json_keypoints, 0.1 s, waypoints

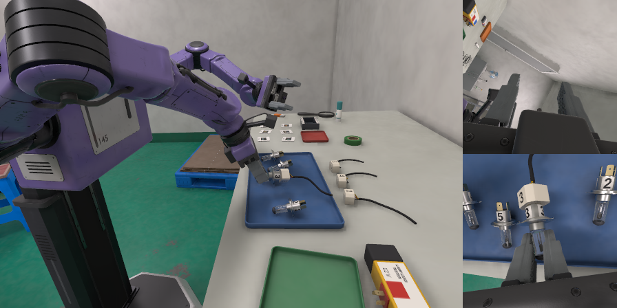R 496 28 67, 38 23 -89, 27 -95 -13, 15. L 565 135 249, 58 -81 9, 30 31 90, 52. Camera 571 -573 382, -22 90 -38, 97 21 -7
{"right": {"points": [450.1, 0.5, 174.1, 491.4, 44.8, 69.0, 501.0, 11.2, 64.6]}, "left": {"points": [496.0, 232.1, 239.0, 576.3, 146.0, 282.0, 554.5, 123.6, 216.7]}}

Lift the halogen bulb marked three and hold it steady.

{"right": {"points": [454.5, -25.1, 199.7, 495.9, 28.8, 100.3, 501.5, 10.2, 94.6]}, "left": {"points": [513.5, 208.6, 213.5, 571.8, 110.0, 264.3, 557.2, 92.5, 195.6]}}
